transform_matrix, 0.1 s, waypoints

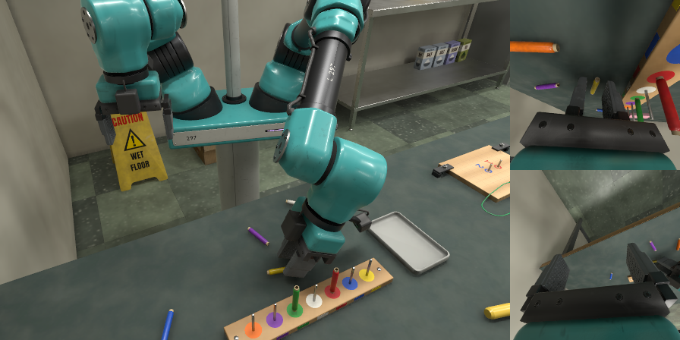R 553 -236 183, 0 0 -100, 0 100 0, 94. L 763 4 23, 1 -40 -92, 100 3 0, 28. Camera 1130 -121 485, -80 13 -58, 17 98 -1
right matrix: -1.000 0.000 0.000 0.553 0.000 1.000 0.000 -0.236 0.000 0.000 -1.000 0.183; gripper: 0.094
left matrix: -0.030 0.999 0.012 0.763 0.916 0.032 -0.401 0.004 -0.401 -0.001 -0.916 0.023; gripper: 0.028

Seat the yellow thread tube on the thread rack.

left matrix: -0.029 0.999 0.013 0.764 0.916 0.032 -0.400 0.004 -0.400 0.000 -0.916 0.019
